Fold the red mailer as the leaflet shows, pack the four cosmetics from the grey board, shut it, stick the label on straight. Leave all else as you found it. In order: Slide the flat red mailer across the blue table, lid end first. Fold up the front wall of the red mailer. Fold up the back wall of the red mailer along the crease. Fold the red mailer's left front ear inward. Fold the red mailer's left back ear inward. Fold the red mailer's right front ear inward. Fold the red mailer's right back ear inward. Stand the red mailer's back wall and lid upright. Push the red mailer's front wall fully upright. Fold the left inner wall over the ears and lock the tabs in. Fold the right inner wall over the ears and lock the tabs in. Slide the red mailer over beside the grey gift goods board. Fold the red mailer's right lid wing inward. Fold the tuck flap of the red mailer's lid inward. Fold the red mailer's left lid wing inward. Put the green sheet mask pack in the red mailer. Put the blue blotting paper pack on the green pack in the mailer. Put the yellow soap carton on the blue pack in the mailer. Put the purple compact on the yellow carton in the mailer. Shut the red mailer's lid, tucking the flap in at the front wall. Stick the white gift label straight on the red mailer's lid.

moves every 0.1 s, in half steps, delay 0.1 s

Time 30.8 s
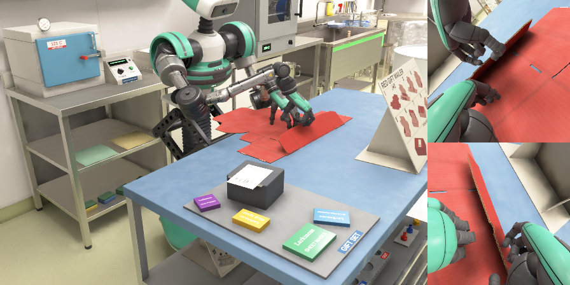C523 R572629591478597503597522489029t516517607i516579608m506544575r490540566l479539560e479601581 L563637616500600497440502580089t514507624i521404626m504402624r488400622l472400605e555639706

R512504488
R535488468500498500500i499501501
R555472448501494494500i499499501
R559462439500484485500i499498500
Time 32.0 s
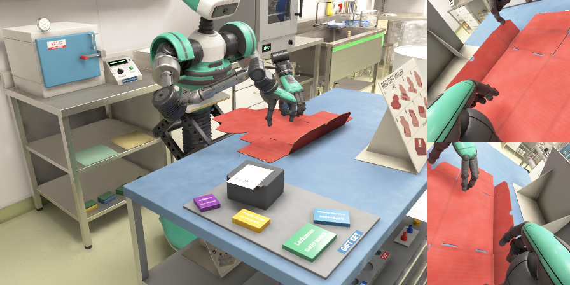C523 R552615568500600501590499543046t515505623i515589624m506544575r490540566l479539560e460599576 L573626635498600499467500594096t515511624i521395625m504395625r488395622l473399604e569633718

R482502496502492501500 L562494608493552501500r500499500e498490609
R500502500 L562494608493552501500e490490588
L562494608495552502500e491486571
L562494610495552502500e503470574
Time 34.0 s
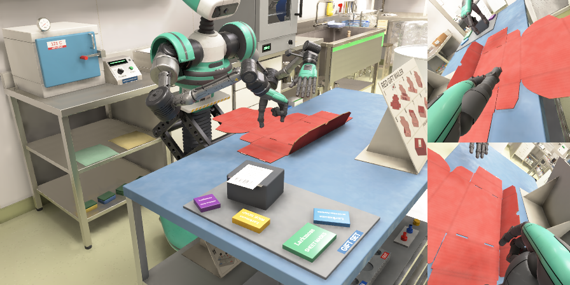C523 R547615567500600502588499548047t515504624i515589624m506544575r490540566l479539560e454599575 L594623673495600493531509595027t558398575i526362603m504349604r483358601l461381590e570626753

Rt524511501i501514498m500500511r500499503 Li501495494
Rt549536492i505532490m498521541r499505528l500499510 Lr500498497l499498497
Rt555560475i507541483m497570548r495541553l494515536 Lr500497497
Rt533575459i509537478m498603520r493586541l484555542 Lr500497497
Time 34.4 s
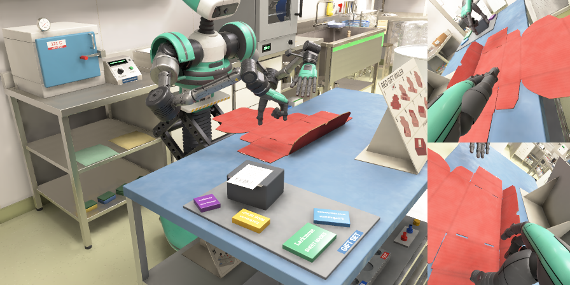C523 R547615567500600502588499548042t550523622i517611620m505549602r490539582l479538565e454599575 L594623673495600493531509595028t556396574i527360601m504346602r483357600l460378586e570626753

Rt497569457i507520486m500587492r493599505l478580517 Lr500498497
Rt483545470i505509492r497570479l484566495 Lr500498498
Rt483520488i503506493l495533485
Rt490507497m501507493r500508492l502509493 Lr500499498
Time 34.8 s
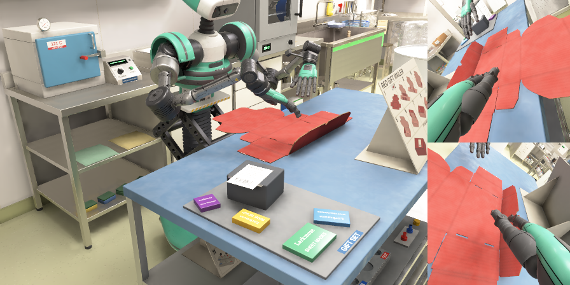C523 R547615567500600502588499548028t563600575i526639602m504648608r482641602l459615593e454599575 L594623673495600493531509595028t556396574i527359600m504346602r483356599l460377585e570626753

R499514502501498498500t494502500l501506494e491500500 L494508522497502501500r500498498
R500548509502494496500l501504496 L480528568488506503500
R500576515503492495500l500503496 L465546609480510506500r500499498e382524573
R500584520503490495500 L461554627480512506500r499498498e368502589
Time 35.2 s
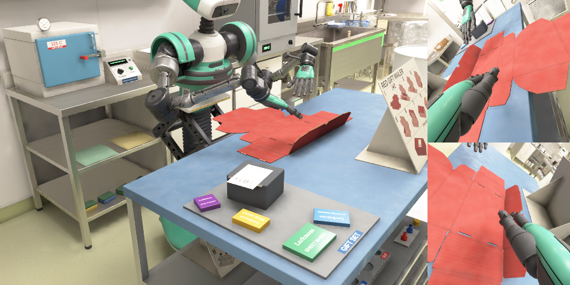C523 R548620568502600502587497550029t555604575i527643596m505653603r482645598l460622586e453600576 L593626678493599489533513593028t556396574i527359600m504346602r483355598l460377585e563629757

R501582518503490495500l500501498 L463556624481512507500e378480582
R502580514504492495500l500502498 L464558611481512507500e391472564
R500576509503494497500 L464566591483512508500e410466551
R500564504501496498500 L467576562486512507500e435474532
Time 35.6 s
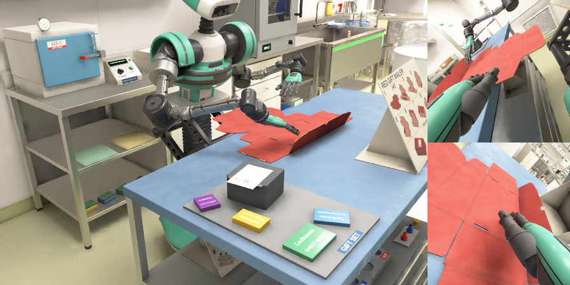C523 R548640572505600506582492556030t555604575i527643596m505653602r482645598l461622587e450607579 L583639706486595472540531586028t556396574i527359600m504346602r482355598l460377585e536627774

R500556504l499501498 L470586532488510508500
R499552502l499501498 L472592507490508507500
R497546501m500499500 L478580494493506506500
R497538501i500500501m499497504l500501499 L489546495497504503500
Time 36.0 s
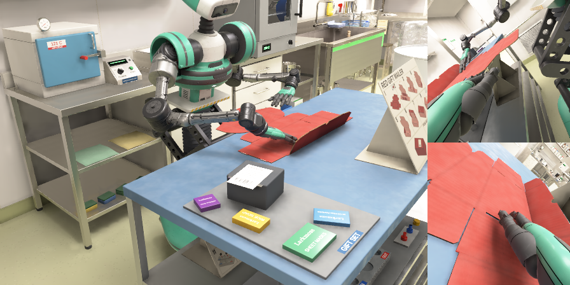C523 R548649572509599507581489557034t555604575i527646593m505659595r482648594l460622586e449611582 L576657711480591464544541580028t556396574i527359600m504346602r482355597l460377585e525625776

Ri499496506r500497504
Rm499491511l500501498
Ri500496506m499489513r500495506l500502497
Ri500495507m499490512r500494507
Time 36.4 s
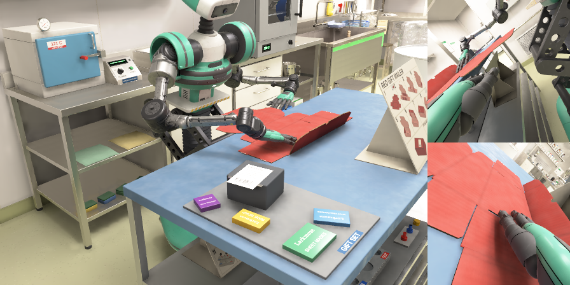C523 R548651572512599508581485557035t555604575i527648591m505660593r482650591l460623586e448612583 L575661710479591463545542579028t556396574i527359600m504346602r482355597l460377585e524626775

Ri500494507r500493508l500501498
R499522502i500494508m499490512 L506500496
Ri500494508m499489513r500494508
Ri500493508m499489514r500494508l499503497
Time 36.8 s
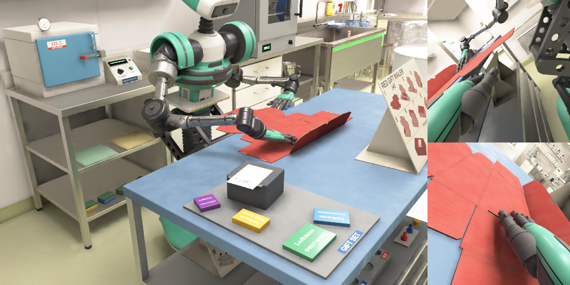C523 R548651573513599509581485557034t555604575i527647592m504659594r482648593l461622587e448613583 L576661711479591464545542579028t556396574i527359600m504346602r482355597l460377585e524626775

Rm499488514r500493509 Li499500500
Ri500493508m499488514r500490511 Li499500500
Ri499492509m499486515r500491510l500500499 Li500500499
R497528501i499491509m499486515r500491510l500499501 Li500500499
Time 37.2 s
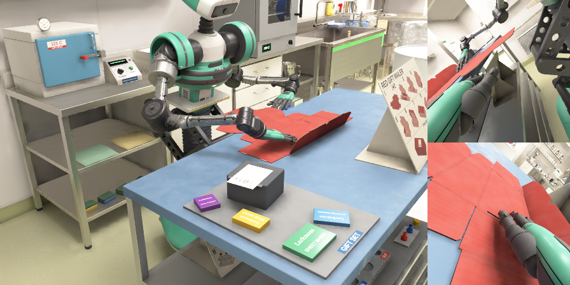C523 R548650573513599509581484557033t555604575i527645594m504657597r482647595l460624584e448613583 L576661710479591463545542579028t556396574i526360602m504346602r482355597l460377585e524626775

R496530500i499491509m499485516r500491510e513488501 L501502498e500490500
Rr501491510e515478507 Li501495494e500482500
Ri500491509m499485516e517470510 L503502499e501476498
Ri499491509m499483517r501491509e519468511 Le502474496
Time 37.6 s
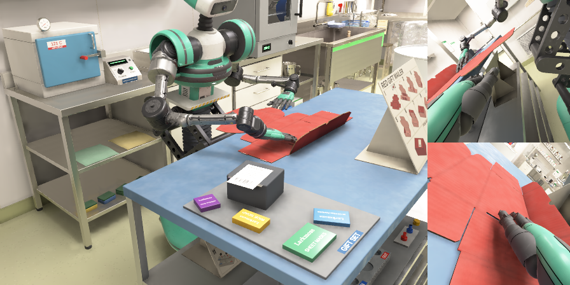C523 R549650573514599509581484557031t555604575i527644596m504656599r482645597l460623585e448611583 L576661710479591463545542579027t556396574i526361602m504346602r482355597l460377585e524624775

Ri499491509e519468511 Le500472496
Ri499491509e519468511 Le500472496
Rm499483516e519470511 L501500498e500474496
R492534498e518474508 Le502478496
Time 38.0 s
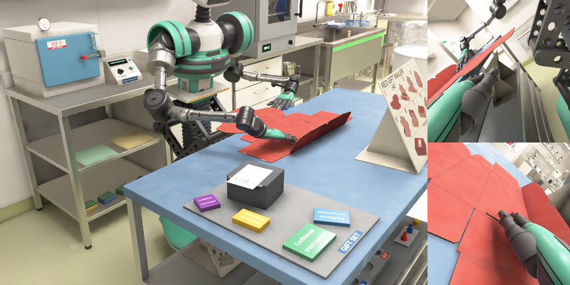C523 R549649573514599509581483557030t555604575i527642597m504655600r482644598l460623585e450604586 L576661711479590463545543579028t556396574i526359600m504346602r482355597l460377585e525618774

R492532498m499482516r501493507e517480506 L502498496i500501500e501484498
Rm499482516r501493506e514488502 Le501490498
hold
Rm499482516r501494505 Li501495494
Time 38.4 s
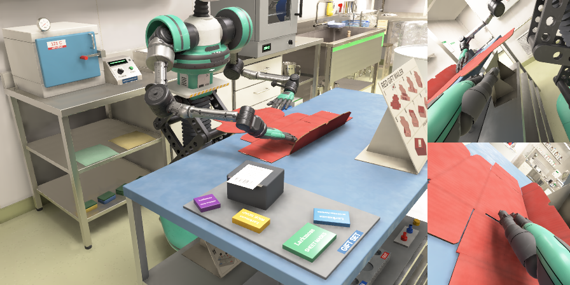C523 R549649573514599509581483557029t555604575i527642598m504654601r482643599l460623585e451600588 L576661711479590463545543579027t556396574i526362603m504346602r482355597l460377585e525614773

Ri499493507
Rm500482517r501495506
hold
R491534496491500524500i500494507 L483500475i500497496
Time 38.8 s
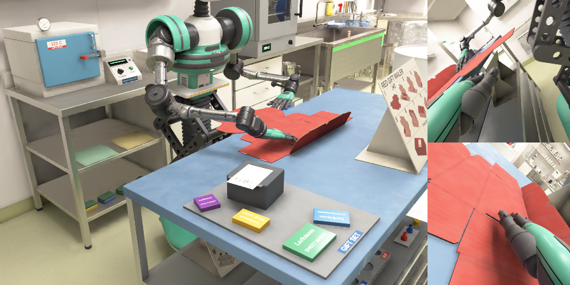C523 R549649573514599509580483557030t555604575i527642598m504654601r482644598l460623585e451601588 L576660710479591463545542579028t556396574i527359601m504346602r482355597l460377585e525615773

R489536495486500531500m499481518 L449502434497502501500
R489538495485500533500i499494507m499480518r501494506 L426504408495502502500
L420504401497502503500
Ri499494507m499477521r500493507 L425496404497502503500
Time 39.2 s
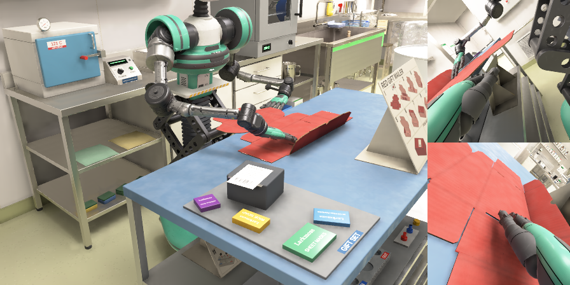C523 R548649572510599506581488557032t555604575i527644596m505656598r483646597l460623585e452599588 L564661697478590462545544577028t556396574i526359600m504346602r482355597l460377585e519616771

L434484414497504503500
Ri499494507m498476522 L447466429497504503500
Ri498493507r500492508 L463448446497504503500
Ri498493508m498475522 L477434454
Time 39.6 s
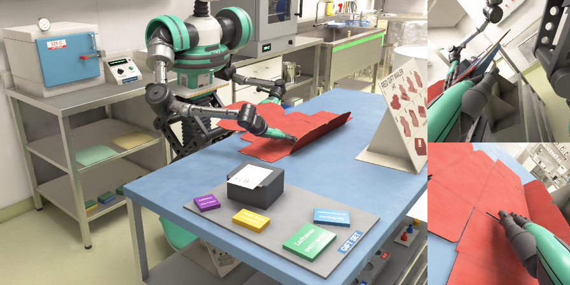C523 R549649572510599506581488558032t555604575i527645596m505656598r483646596l460623585e452600588 L550656680475588461547547575028t556396574i526359600m504346602r482355597l460377585e513618767

Rm498474523 L484426453500500500500e502510486
Ri498493507m498473523r500492508 L493430444500494500500
Ri498492508m498473523r500492509 L502438433503486499500
Ri498493507m498472524 L513450424503480499500
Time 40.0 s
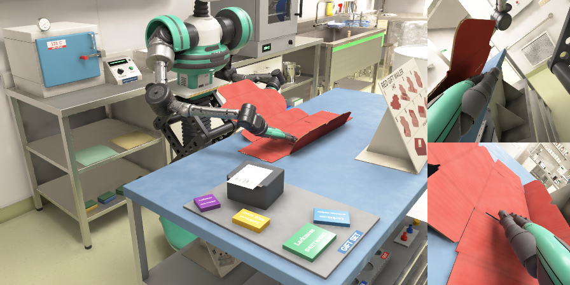C523 R549649572511599506581488558031t555604575i527644596m505656599r482645597l460623585e452600588 L547641670476589460545547576028t556396574i526359600m504346602r482355597l460378586e514620764

Ri498492507m498472524 L523460416505478498500l500499499e538524465
Rm498471524 L530468410508474497500e554522463
Rr500493507 L533472410511472496500
Ri499491508m498470524 L537478411513474495500l498499498
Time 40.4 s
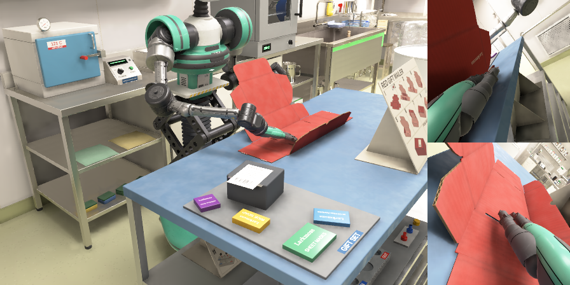C523 R549648573511599506581488558030t555604575i526643597m504655600r482644598l460623585e452600588 L552633654485591461532542585028t556396574i526359600m504346602r482355597l462378586e522625756

L542486414518476495500l497499498e562520427
Rm499470524 L552502421520480494500l496499498e579508433
Ri499492508m499470524 L564520433524486496500
L565526451524492496500
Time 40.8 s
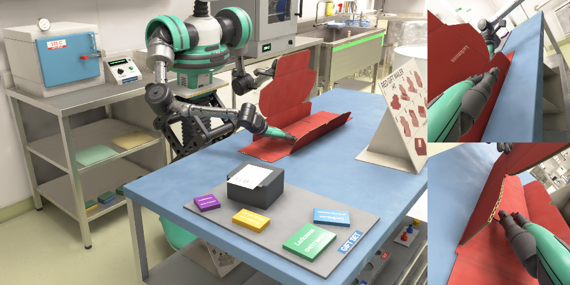C523 R549648573511599506581488558030t555604575i527642597m504655600r482644598l460623585e452600588 L561631637495596472519528594028t556396574i526359600m504346602r482355597l461376583e536628741

Ri499493508 L553522467521496497500l497501501
Rr500494506 L535516481516498499500r499500500
Rt500501500i498492508 L520510490509498500500r498501501l499501501
Ri499493507r500494506 L502504510499498502500l501501501
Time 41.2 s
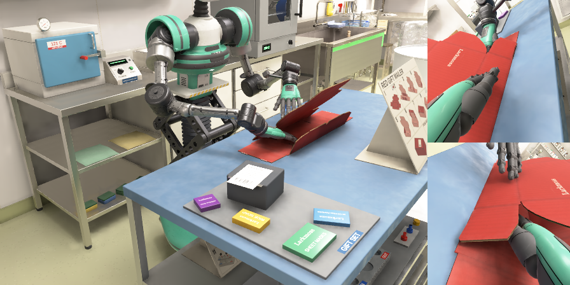C523 R549648573511599506581488558030t555604575i527643597m504655600r482644598l460623585e451600588 L570634632498599485517515597028t556396574i526359600m504346602r485353596l458376584e547627731

Ri499494507r500495505 L482498538488500503500r496502501
Rt501500500 L476498557485502504500r496502501l502500501
L482504562488504503500r497500499e456498572
Ri499494506 L496510560494508504500r499497496e467494562
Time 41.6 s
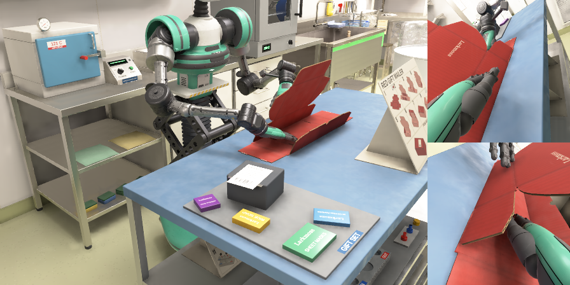C523 R549648573511599506581488558030t556604574i527643597m504655600r482644598l460623585e452600588 L567634641496597477518523596028t556396574i526359600m504346602r482358601l460376584e542627740

Rt501500500i499493507 L510514555497508503500r501496496
L518516552499508502500r501497496l499502502
Ri499494506 L523520550502508501500r501497496
Rt497501500 L526522548503508503500l498504504
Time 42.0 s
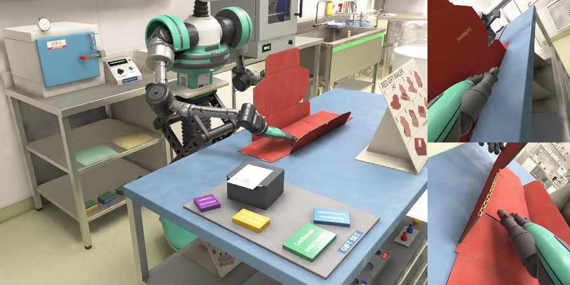C523 R549648573511599506581488558031t557603574i527643597m504655600r482644598l460623585e452600588 L568636653495596473524527593028t556396574i526359600m504346602r482355598l462374581e537625752

L526522548505506504500r500500499
R492528498t499500500r501496505 L541522559507506503500r500501501e506488529
R495498497 L567518579511510501500i500501500l496505506e521482532
R499474497m499470523 L583512591513510501500l496507508e537476530
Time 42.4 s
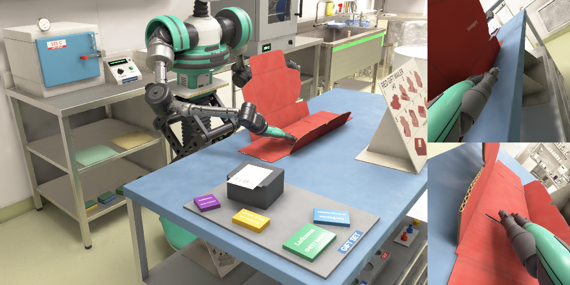C523 R548647573509599506581489558028t555604574i526642599m503654602r482643599l460623585e452599587 L574638665494596474531527591028t556396574i526359600m504346602r482355597l463371577e537623759

R501462498493500521500r501497503 L585506592513508506500l496508509e543474526
R498448495495496515500i501504496m500479514r500503497 L577496577510502511500i501495494l500503503e544478514
R494424484497492512500i501506494m500489507r499504495 L568486553507492519500l501500500
R501416483510490493500m501508495 L562478524505478531500l502498499
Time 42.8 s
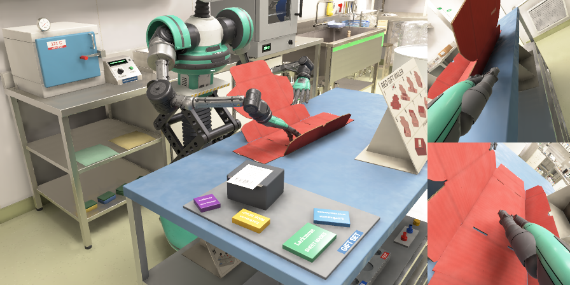C523 R548637572501600503580497559014t556604574i526639601m503627622r483642601l460623585e453596585 L592639683488597481533522592027t556396574i526361603m504346602r482355598l459379587e545618764

R510432492530490468500m501523483 L555474495501466545500i500496495
R514452498544492452500m501523482 L549470470499454555500
R515460496550496448500m501516486r500501499 L542466453500446562500
R510468492551504455500m501507493 L537462444498442565500
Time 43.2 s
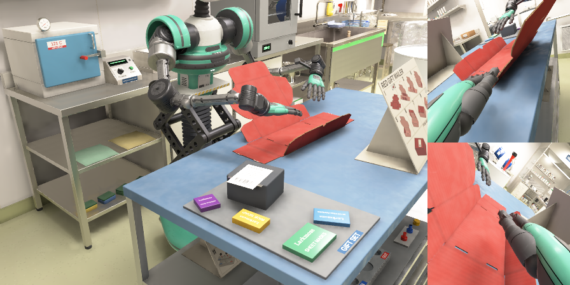C523 R551623571524593527572464560027t556604574i527643597m504649607r482644598l460623585e455595584 L602633680461588474497527596028t556396574i526359600m504346602r482355598l460377585e553617759

R505478489550512468500 L535464443497442565500
R498488486549524485500 L531466444496450556500
R491498481547534502500 L526466444495464544500
R484506473547540517500e451518510 L519466440493480525500
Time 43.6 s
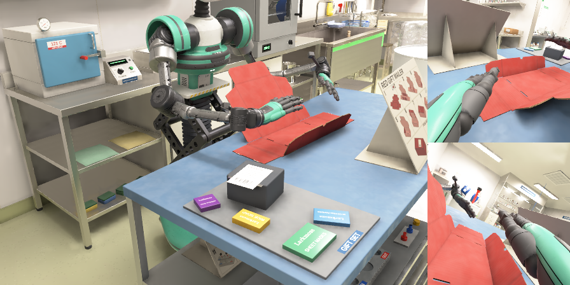C523 R553618569545572553568434532029t555604574i527643597m505653602r482645597l460623585e456601589 L609624668440564453452517586028t556396574i526359600m504346602r482355598l460377585e556620751

R478512468548546529500e436508506 L512466440489496506500
R474516466549550536500 L504468440487516485500
R474516466549550538500 L497468439484534464500
R474516466549548538500 L491468439481548450500
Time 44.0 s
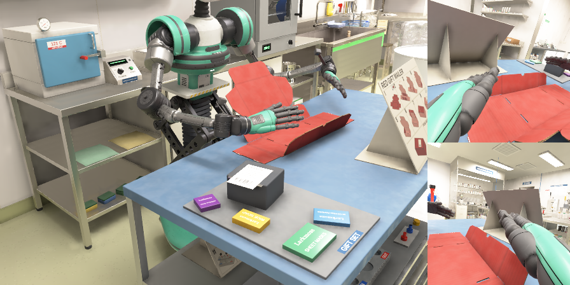C523 R549620563550562560584449483029t555604574i527643597m505653602r482645597l460623585e444603590 L611616655438561451455524586028t556396574i526359600m504346602r482355598l460377585e561620742

R476516467549548538500 L489468438480556442500
R475516469548550540500 L487470439480558438500
R473514468548550540500 L484470440478560437500
R479510475537538530500e464452483 L483470441479560435500i500501500
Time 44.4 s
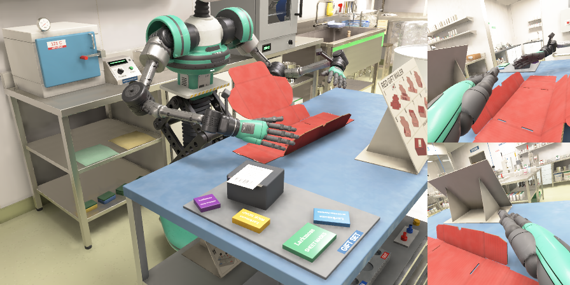C523 R543623556555556562579488440029t555604574i527643597m505653602r482645597l460623585e431598589 L609610642451579464509546589028t556396574i526359600m504346602r482355598l460377585e573613729

R490504489518520513500e483472490 L485470442479560435500
L490476456485546451500
L497488479493522477500i501495494
L500498496
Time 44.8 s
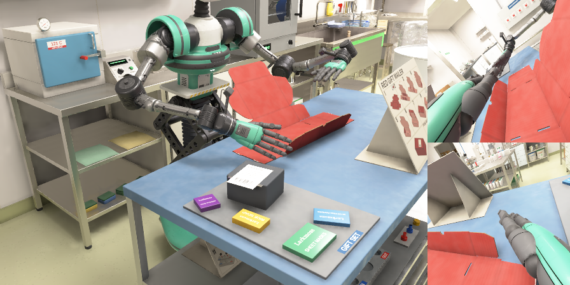C523 R541624553558554561571503429029t555604574i527643597m505653602r482645597l460623585e426591587 L607605631473591468558542570027t556396574i526363604m504346602r482355598l460377585e581603716

hold
hold
hold
Li500497496
L496500500
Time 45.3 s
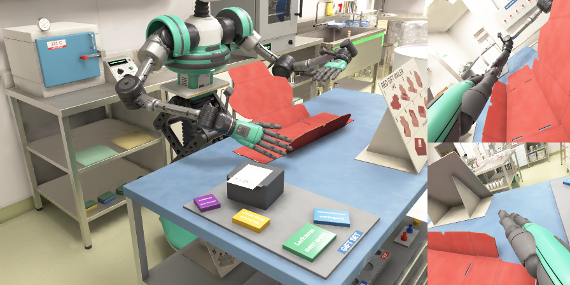C523 R541624553558554561571503429029t555604574i527643597m505653602r482645597l460623585e426592587 L607605631473591468558542570028t556396574i527359601m504346602r482355598l460377585e582602715

R500500500
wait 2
Lt503502501i500498497
Lt519519512i500507507m501507507r500509508l500502501
Lt521548530i499519515m502522516r502548523l502522515
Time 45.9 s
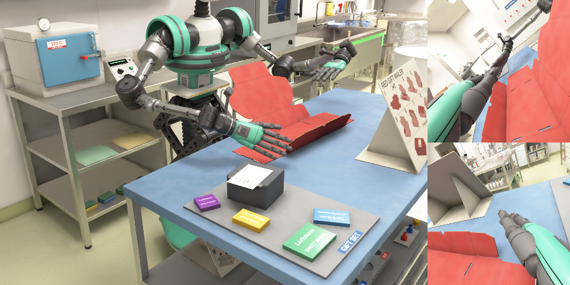C523 R542624553558554561571503429029t555604574i527643597m505653602r482645597l460623585e426592587 L606605631473591468558542570028t556396574i526359601m504346602r482355598l460377585e581603715

Lt501576545i498528520m502533521r506591505l511562514
Lt457591540i498526515m502539516r507592466l517579485
Lt445574523i499516508r505557447l514560462
Lt456544506m500515503r502517460
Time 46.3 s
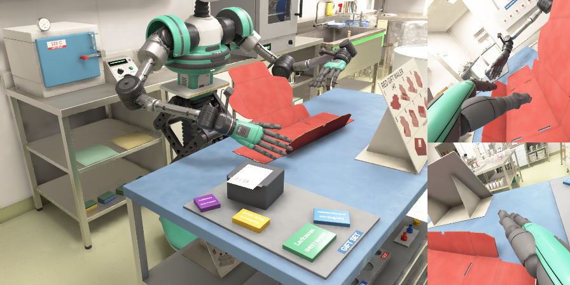C523 R542624553558554561571503429029t555604574i527643597m505653602r482645597l460623585e426592587 L606605631473591468558542570068t565466618i524387621m506379623r488443607l468436600e581603715

Lt480521497l505503483
Lt489508497r501500496l502500494
Rt503498501i500499502 Lt493504499l501500496
Rt519481511i499491510m500494506r501491509l500498502 Lr500500499
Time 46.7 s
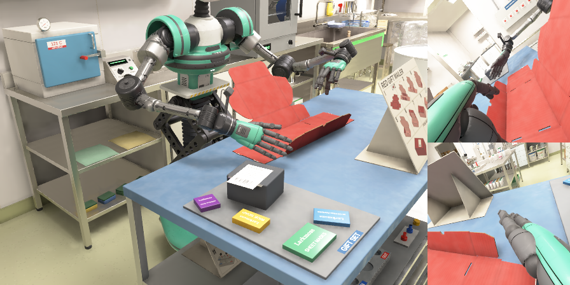C523 R542624553558554561571503429029t555604574i527643597m505653602r482645597l460623585e426592587 L607605631473591468558542570096t520511624i524394624m506393625r490460567l478461563e581603715

Rt521453530i498480518m501480516r502452524l502482514
Rt501424544i498472522m501463521r506409505l511439515
Rt457409541i498473517m502462517r507408466l518420485
Rt445426523i499481510m501475508r505442446l514438463
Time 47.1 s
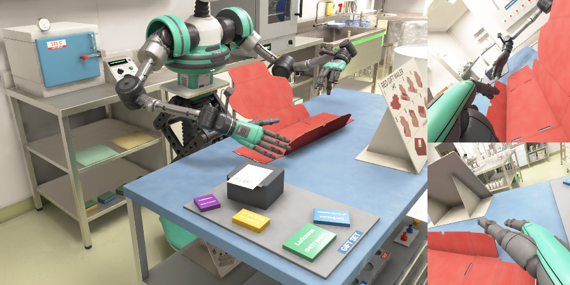C523 R542624553558554561571503429043t576577592i525631610m505641613r483618616l461613594e426592587 L607605631473591468558542570096t515513623i524394624m506394626r490460566l478461560e581603715

Rt456456506i499489505m501487502l511474460
Rt480479497l506498481
Rt492491498m500497500l502500494
Rt493496498l501500498
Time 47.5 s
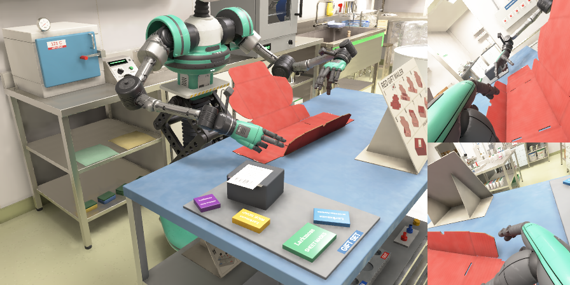C523 R541624553558554561571503429096t522491624i524606624m507607625r490540567l478539562e426592587 L606605631473591468558542570096t515512623i524394624m506394626r490460566l478461560e581603715

Rt495499499l500500498e507518508
Re512536517
Re516544523
Rt501500500e520544524
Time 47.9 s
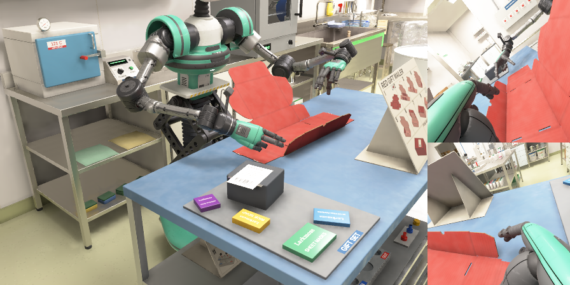C523 R542624553558554561571503430096t516488623i523606624m506606625r490540566l479539560e427595589 L607605631473591468558542570096t515512623i524394624m506394626r490460566l478461560e581602715

Rt500500501e523544526
R499502502501500503500t499500500e524540524
Re516524514
R500500500500500500500
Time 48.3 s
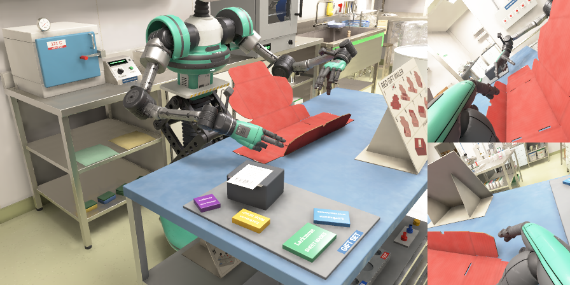C523 R542624553558554561571503430096t516487623i523606624m506606625r490540566l479539560e431605595 L607605631473591468558542570096t515512623i524394624m506394626r490460566l478461560e581603715

hold
hold
R510512474503504493500t500505502i500499500m500498500 L469508457512506488500t500495502i500501501m500501500
R524524449507508485500t500510502i500494501m500493500 L438516414524514476500t500493502i500505501m500505500
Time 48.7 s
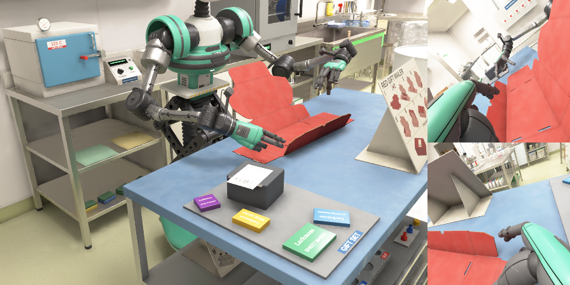C523 R542624553558554561571504429096t515488623i523606624m506606625r490540566l479539560e432606595 L606605631473591468558542570096t515512623i524394624m506394626r490460566l478461560e581603715

R537528444506508487500t500515501i500489501m500488500 L424518392529516471500
R544522452t500511500i500486501m500488500 L427520396529516471500i500504501m500504500
R552514460t500509499i500488500m500488500 L437528413523514473500m500501500
R554510463t500504500i500490500m500489500 L448542432518512480500t500491502i499506501m500504500r500500499l501500499e494460446
